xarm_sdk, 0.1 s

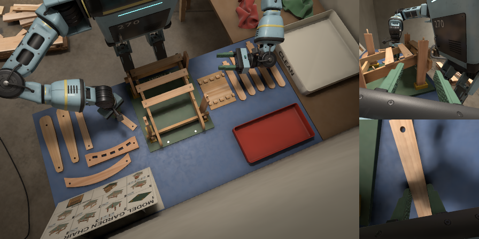R 353 -246 19, 0 0 -100, 50 -87 0, 31. L 352 276 173, -35 -94 -2, -92 34 -19, 60. Base. Camera 782 -126 1112, -25 13 -96, 38 93 3
right.set_servo_cartesian([353.0, -246.3, 18.8, -179.9, -0.3, 30.1])
right.set_gripper_position(240)
left.set_servo_cartesian([351.9, 276.2, 172.7, -96.3, -79.0, 165.9])
left.set_gripper_position(463)
base.move(0.0, 0.0, 0.0)

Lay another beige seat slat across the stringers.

right.set_servo_cartesian([353.0, -246.3, 19.8, -179.9, -0.3, 30.1])
right.set_gripper_position(0)
base.move(0.1, 0.0, 0.0)
